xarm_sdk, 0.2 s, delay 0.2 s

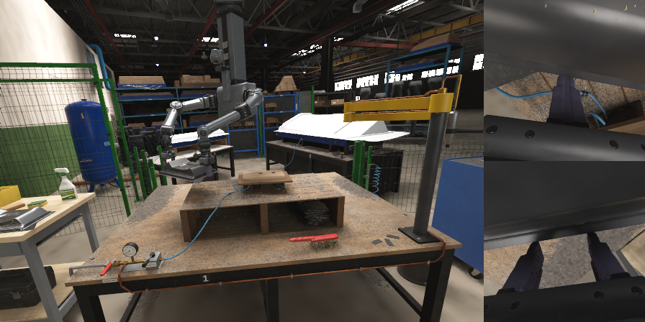R 562 -257 1120, -1 -4 -100, 100 3 -1, 60. L 550 176 1117, 0 4 -100, -100 -4 0, 0. Base. Camera 1415 1146 1507, -76 -60 -24, -61 79 -6
right.set_servo_cartesian([561.6, -256.8, 1120.5, -179.6, 2.4, 91.7])
right.set_gripper_position(543)
left.set_servo_cartesian([549.9, 175.9, 1117.4, 179.8, 2.3, -87.4])
left.set_gripper_position(0)
base.move(0.0, 0.0, 0.0)

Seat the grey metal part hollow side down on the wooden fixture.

right.set_servo_cartesian([562.9, -242.6, 1122.5, -179.9, 0.0, 91.9])
left.set_servo_cartesian([550.9, 161.2, 1120.7, 179.9, -0.1, -88.0])
left.set_gripper_position(1)
base.move(1.3, 17.4, 2.5)
